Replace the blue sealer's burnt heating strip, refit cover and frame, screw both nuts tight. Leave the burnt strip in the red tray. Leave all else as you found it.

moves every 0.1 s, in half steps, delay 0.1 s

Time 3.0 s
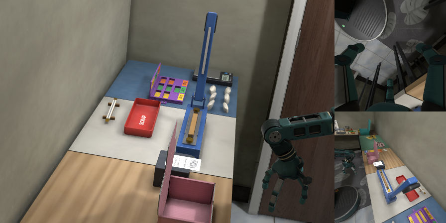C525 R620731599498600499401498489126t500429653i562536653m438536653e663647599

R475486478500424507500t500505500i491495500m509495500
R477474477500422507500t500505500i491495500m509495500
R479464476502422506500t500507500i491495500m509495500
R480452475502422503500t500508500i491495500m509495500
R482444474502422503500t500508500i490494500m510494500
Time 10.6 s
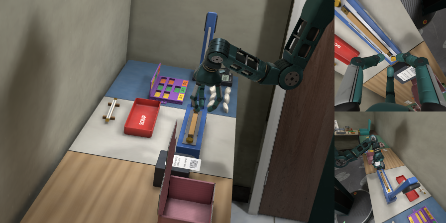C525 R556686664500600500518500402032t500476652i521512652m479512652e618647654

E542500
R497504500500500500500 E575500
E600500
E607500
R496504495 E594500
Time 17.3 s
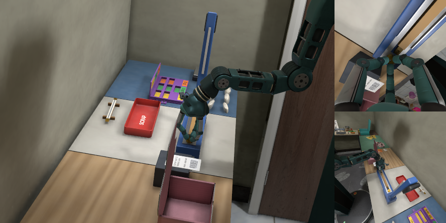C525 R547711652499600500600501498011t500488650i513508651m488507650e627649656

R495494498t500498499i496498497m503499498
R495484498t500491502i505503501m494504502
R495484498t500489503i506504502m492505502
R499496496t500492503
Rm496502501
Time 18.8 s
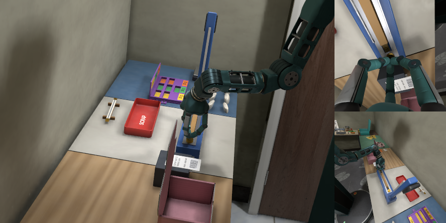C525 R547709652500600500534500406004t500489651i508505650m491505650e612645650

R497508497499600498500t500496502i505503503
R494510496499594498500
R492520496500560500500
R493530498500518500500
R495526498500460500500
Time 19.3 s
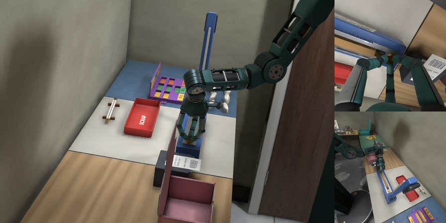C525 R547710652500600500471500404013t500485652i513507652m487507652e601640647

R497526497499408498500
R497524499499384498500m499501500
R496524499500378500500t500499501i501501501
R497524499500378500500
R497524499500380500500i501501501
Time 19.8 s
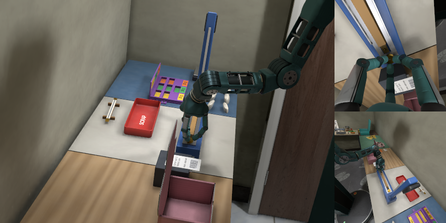C525 R547710652501600500564499423013t500485652i513508652m487508652e617647652

R497524499501388502500
R497524499501398502500
R496518499501420502500t500497502
R496502499501456502500i501500502
R496492499500500500500m500500501
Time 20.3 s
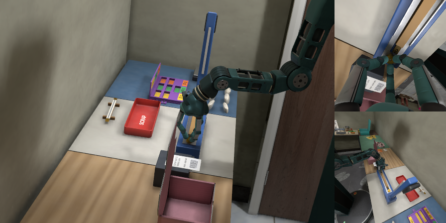C525 R547710652500600500599500490015t500485653i514508653m486508652e626649656

R495494498500548500500
R499498496500580500500t500501499i499499499
R501504496500600500500m501500499
R497506497500612500500
R492508496500618500500
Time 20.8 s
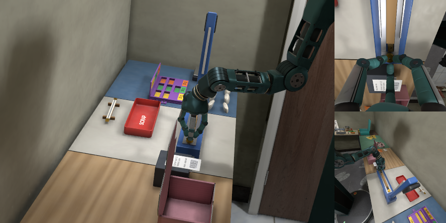C525 R547709652500600500566500425014t500484652i513508652m487508652e619647652

R492508496500618500500
R492510496499618498500
R492510496499612498500
R495520498502538499500
R497534497500444500500
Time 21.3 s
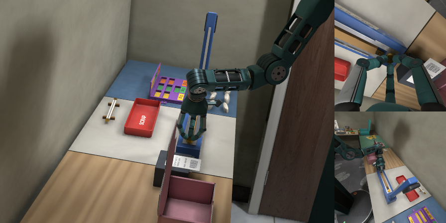C525 R546710651500600500484500401013t500484652i513507651m487508652e603641647

R499532498500394500500
R500526500500380500500i503502502
R498524501501378497500t500506497i496498498m507496496
R496524501502378499500t500512494i489493494m515491491
R498522501500388500500t500516492i482490490m520489487
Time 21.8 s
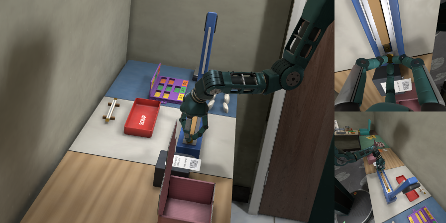C525 R546711651501600500578499438007t500488650i509505648m489506650e620647653

R500516500501400502500t500514493i485491491m519489488
R501508502501428502500m520489487
R501492502503498501500t500514492i491495493m521488486
R499474503502562499500t500513493i493496495m519489488
R499474503502596499500t500510495i497498498m514492491
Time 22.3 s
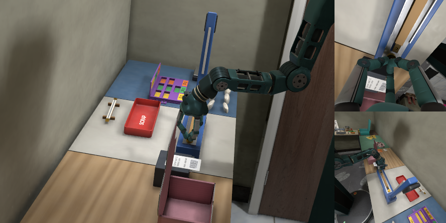C525 R547708651501600500592499460000t500491649i503502646m492504649e624648655

R499496498500612500500t500494503i511506507m494503503
R497512497500618500500
R492516496502618499500
R492516496502618499500t500497501
R493516498500616500500
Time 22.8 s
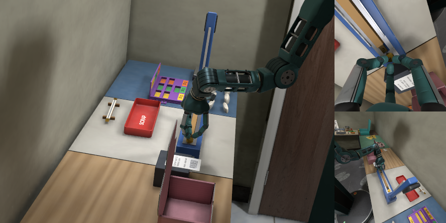C525 R547708651500600500507500400013t500485652i513508652m487507652e608643648

R494514500500582500500
R496508499501534497500
R497506497499508498500
R494506496500500500500
hold
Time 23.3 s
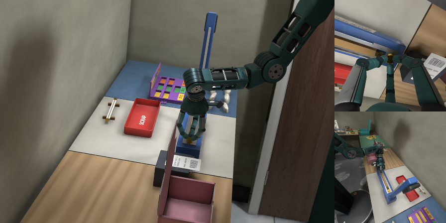C525 R547709652500600500470500405014t500484652i513508652m487508652e601640647

R494518496500464500500
R495532498498416501500
R497526499500388500500
R499520498500382500500
R497518499500380500500t500500501
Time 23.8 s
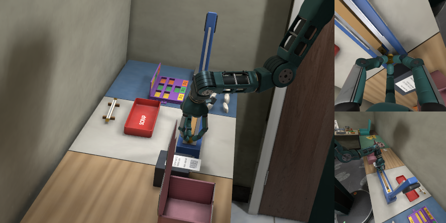C525 R547710651500600500542500409014t500484652i513508652m487508652e613645650

R496518499500380500500
R497516497501388502500t500499502
R497514499501400502500
R496510499501424502500i499499502
R497494497500494500500i499499501
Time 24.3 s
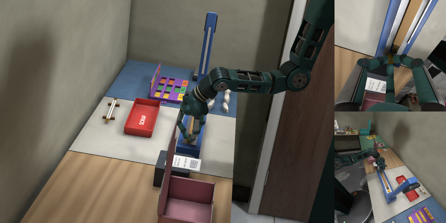C525 R547710652500600501598500481014t500486652i514508652m486508652e625648655

R497478497497560499500t500497502
R496482495498596501500t500499500
R497500497500608500500t500500499i500500499
R497508497500576500500
hold
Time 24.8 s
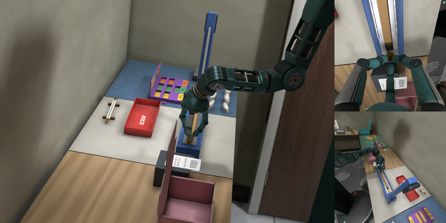C525 R547707652499600500562500421014t500484653i513508653m486508652e618647652

R497506497499504498500
hold
R499504496500500500500
R499506496
R497514497
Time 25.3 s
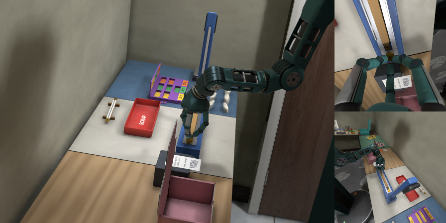C525 R547707651499600500560500420014t500484652i513508652m486508652e618647652

R497516499
hold
hold
R497504497502506499500
R495504498501534497500
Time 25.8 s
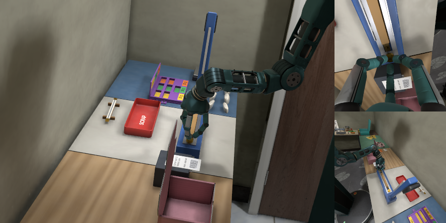C525 R547708652500600500559500419014t500484652i513508652m486508652e617647652

R495506498499566498500
R495510498500582500500
R495512498500584500500
R495512498499582498500
R495514498499568498500
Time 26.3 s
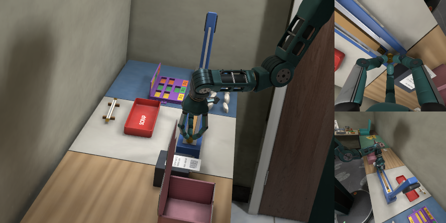C525 R547709652500600500491500400014t500484653i513508652m486508652e605642648

R495524498500498500500
R495532498500424500500
R497524499500388500500
R497518499500380500500
R497518499502378499500i500500502
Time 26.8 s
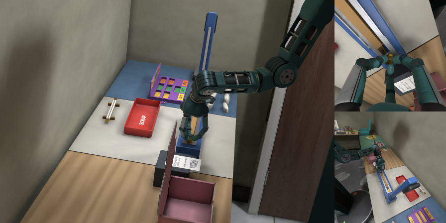C525 R547710652500600499547499412014t500484652i513508651m487508652e614646650

R497518499502380499500
R497516499501392502500
R497514499501402502500
R496504499501440502500i501500502m500500501
R496490499501514502500t500501501
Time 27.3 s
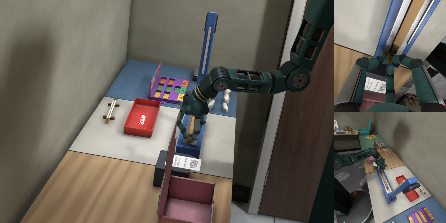C525 R547710652501600501598499481014t500484652i513507653m486508652e625648655

R495476498500572500500
R496484495500600500500i500500499
R497502497500614500500t500500499
R497514497500618500500m500500499
R492516496500618500500
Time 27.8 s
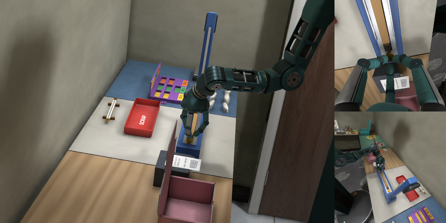C525 R547707652500600500545500411014t500485652i514508653m486508653e615646651

R492518496500618500500
R493518498502608499500
R495526498502528499500
R495532498500436500500
R499524498500392500500
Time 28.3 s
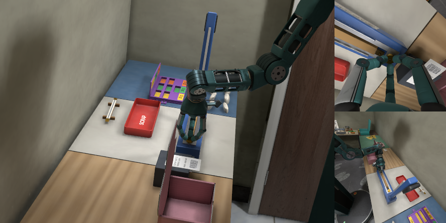C525 R547710652500600500503500400014t500485652i514508651m486508652e606643648

R499520498500380500500
R498520501501378497500t500500501
R498518501502380499500
R498516501500388500500i500500502
R500514500501400502500
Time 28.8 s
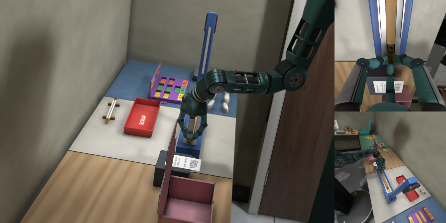C525 R547710651501600500590499456014t500485652i514508652m486508652e622648654

R498506501501436502500
R496492499501508502500t500499501
R496478499500566500500
R497482497500598500500i500500499
R496500495500612500500t500500499
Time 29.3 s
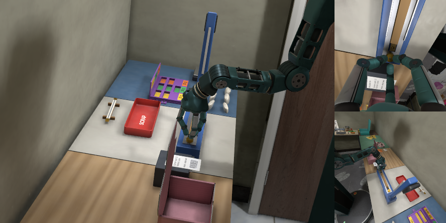C525 R547706652501600500580499440015t500484653i513508653m486508652e622648653

R496514495500616500500
R495518498500618500500
R493518498500618500500
R491516499502616499500
R493512498502578499500
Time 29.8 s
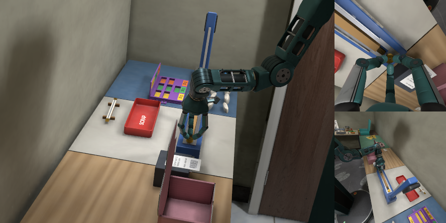C525 R547709652500600500483500401015t500484652i513508652m486508652e603642648

R495508498500530500500
hold
hold
R494520496499450498500
R494532496499400498500
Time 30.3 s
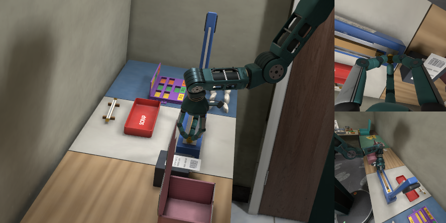C525 R547710652500600499484499401014t500484652i513508652m486508652e603641648

R497524499502382499500
R499518498500380500500t500501501
R497518499500380500500
R497518499500382500500i501501502m500500501
R497516499500392500500
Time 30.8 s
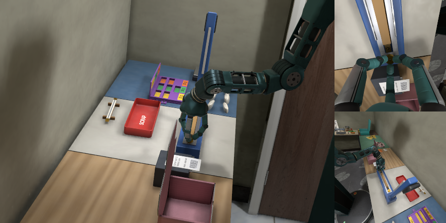C525 R547710652501600500581499441014t500485652i514508652m486508652e620647653

R499514498499402503500i500500502
R497506499499442503500
R497490499500516500500
R497478497500574500500
R496486495500600500500i500500499
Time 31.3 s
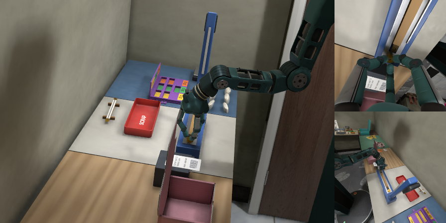C525 R547707652500600500590500456015t500485653i514508654m486508653e624648654

R497504497500612500500
R497514497500618500500m500500499
R494516496500618500500
R492518496499618498500
R493518498501608497500
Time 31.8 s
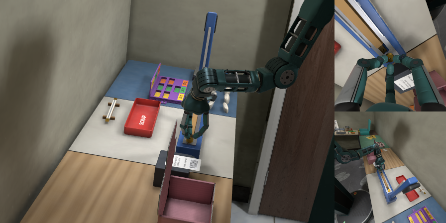C525 R547708652500600500503500400014t500485653i514508653m486508652e607643648

R493526498501530497500
R495532498500436500500
R499524498498390501500t500499500
R499520498500380500500
R499520498502378499500
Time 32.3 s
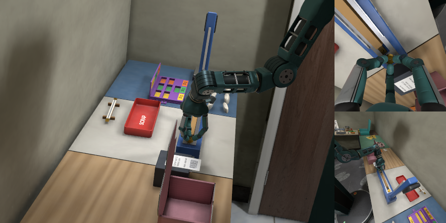C525 R547710651500600500545500411014t500485652i513508651m486508652e613645650

R497518499500380500500
R497516499500390500500i500500502
R497514499499400503500
R497506499499434503500
R496492499501508502500
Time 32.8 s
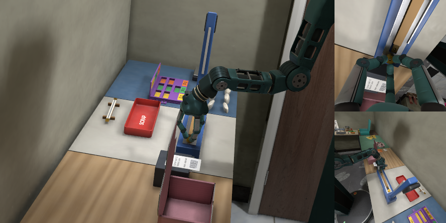C525 R547710652501600500598499481014t500484653i513507653m486508652e625648655

R495478498500568500500
R496482495500598500500
R497500497500612500500i500500499
R497514497500616500500
R495516498500618500500
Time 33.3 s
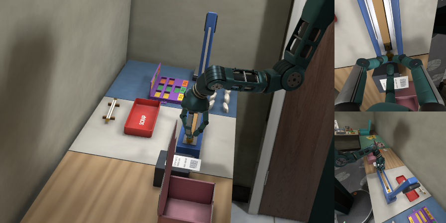C525 R547707652500600500547499412015t500484653i513508653m486508652e615646651

R492518496502618499500
R490518497502612499500
R493524498500538500500
R497532497499444498500
R500528500500394500500
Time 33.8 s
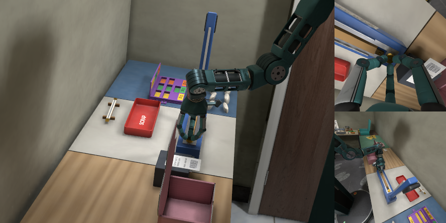C525 R547710651500600500501500400014t500484652i513507650m486508652e605642648

R500522500500380500500
R498520501502378499500t500501500i502501503
R496520501502378499500
R498518501500388500500i502501503
R498516501499400503500
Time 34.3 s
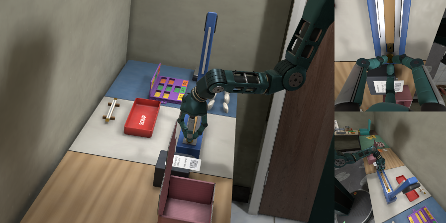C525 R547710651502600500589498454014t500485652i512507651m486508652e622648654

R496510501499428504500i503501503
R496496499501500502500i503502503
R494480500500562500500i504502503
R495482498500596500500i501501501
R496500495501610502500i499499499
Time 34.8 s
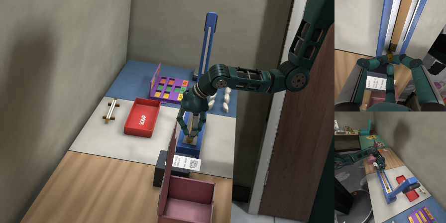C525 R547706652501600500582499442015t500485652i515509654m486508652e622648654

R496512495501616502500
R495516498500618500500
R493518498499618498500
R493518498501618497500
R493514498502582499500
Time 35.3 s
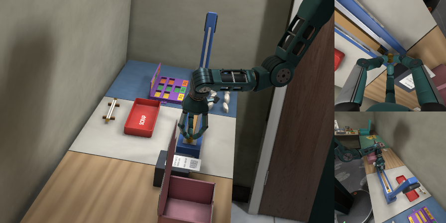C525 R547709652500600500485500401014t500485652i514508653m486508652e604642648

R495508498502534499500
hold
hold
R494522496498450501500
R494534496498402501500
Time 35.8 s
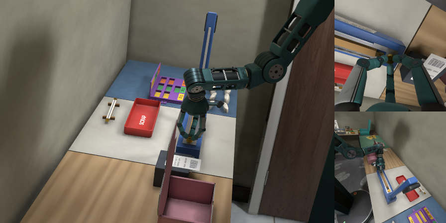C525 R547710652500600500484500401014t500485652i513508652m486508652e603641647

R499524498500382500500
R499520498500380500500t500499501
R497520499500380500500
R497518499500382500500
R497516499500392500500
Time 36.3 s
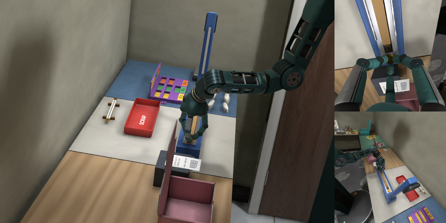C525 R547710652501600500581499441014t500485652i513508652m486508652e621648653

R497514499501402502500
R497506497501442502500
R497490497500516500500t500498501
R497476497500572500500
R497484497500600500500t500499500
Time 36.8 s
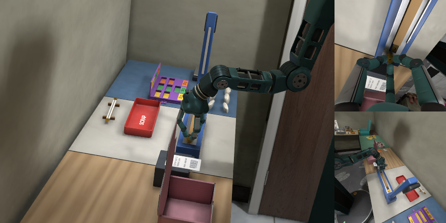C525 R547707652501600500590500456015t500484653i514508653m486508652e624648654

R497504497500612500500t500501500
R497514497500618500500
R494516496500620500500
R492518496499618498500
R493520498499606498500
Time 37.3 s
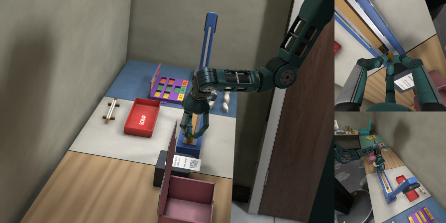C525 R547708652500600500502500400014t500485653i514508653m486508652e607643648

R495526498502528499500
R495532498500438500500
R499524498500392500500
R499520498500380500500t500499500
R497520499499378498500
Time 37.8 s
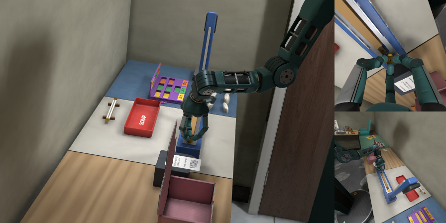C525 R547710652500600500545500411014t500485652i513508652m486508652e613646650

R497518497500380500500
R497516497501388502500m501500501
R497514497501400502500
R497506497501434502500
R497490497501508502500t500499501
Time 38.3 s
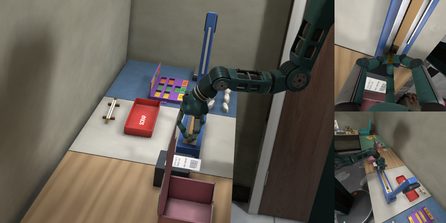C525 R547710652501600500598499481014t500484652i513508653m486508653e625648655

R495476498500568500500
R495482498500598500500
R497502497500612500500t500501500
R497514497500616500500
R494516496500618500500
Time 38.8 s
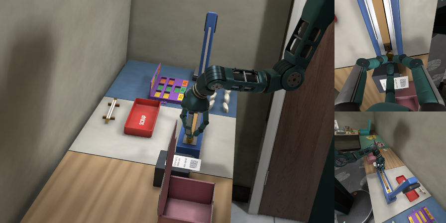C525 R547707652500600500548499412014t500484653i514508653m487508653e615646651

R492516496500618500500
R492518496502612499500
R495524498501538497500
R495532498499444498500
R499526498500394500500
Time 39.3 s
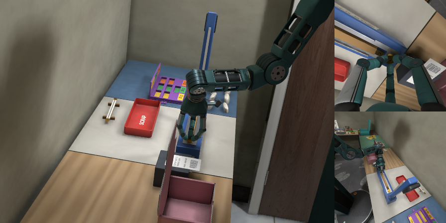C525 R547710652501600500501500400014t500485652i514508652m487508653e605642648

R499520498500380500500m500500499
R499520498499378498500
R497520499500380500500
R499518498500388500500t500499501
R499514498501400502500t500498501
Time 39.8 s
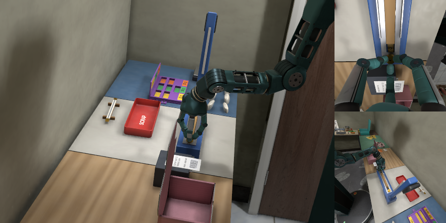C525 R547710652501600500589499454014t500486652i514508652m487508652e622648654

R497508499499428503500
R497494499498500501500t500498501
R497478497500564500500t500498501i499500500
R497480497500596500500
R497498497500610500500t500501500
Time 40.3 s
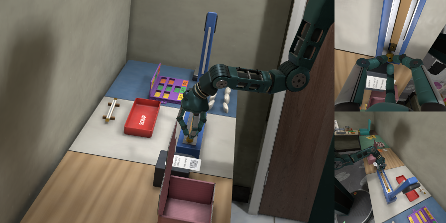C525 R547706652501600500582499443015t500483653i513508653m487508652e622648654

R497512497502616499500
R494518496502618499500
R492518496500618500500
R491518499500618500500
R493514498499584498500
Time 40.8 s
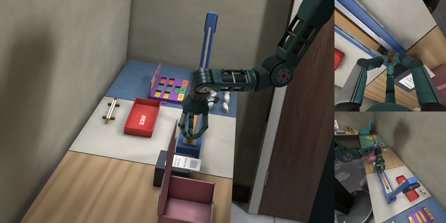C525 R547709652500600500485500401014t500485653i513508653m487508652e604642648

R495508498501534497500
hold
R497506497500500500500
R495506498
hold
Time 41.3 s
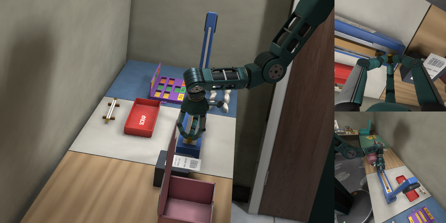C525 R547709652500600500470500405014t500485653i513508653m487508652e601641647

hold
hold
R492508496
hold
hold
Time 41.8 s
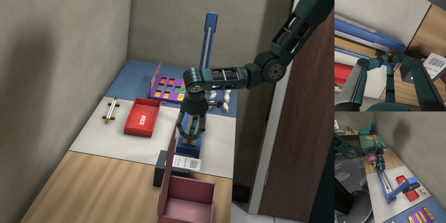C525 R547709652500600500470500405014t500485653i513508653m487508652e600640647

R495520498500450500500
R497532497500400500500
R499526498500384500500
R499522498500382500500
R499520498499380498500t500499500
